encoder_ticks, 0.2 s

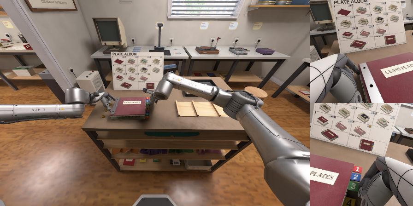R joints 68 35 -60 92 -133 71 -95, 664 33 27, -1 36 -93, 99 -14 -7, 0, tips 22 48 87, 20 43 130, 7 47 80, -11 44 72. L joints 67 81 -93 116 36 -23 102, 647 278 34, 4 -49 -87, -100 -7 0, 63, tips 10 5 134, 14 -101 136, 7 -47 74, -11 -44 66. Torso joints 690. Base. Head 0 42. Camera 140 2 515, 74 0 -67, 0 -100 0
2827,2443,1368,3094,534,2857,971,0,22,48,87,20,43,130,7,47,80,-11,44,72,2815,2968,992,3368,2455,1791,3209,63,10,5,134,14,-101,136,7,-47,74,-11,-44,66,690,0,0,2048,2048,2525

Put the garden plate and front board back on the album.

2829,2438,1366,3094,532,2858,974,0,22,48,87,21,39,128,6,47,80,-11,43,72,2813,2966,996,3370,2452,1787,3215,48,10,0,135,16,-100,136,7,-47,74,-11,-44,66,690,0,0,2048,2050,2526
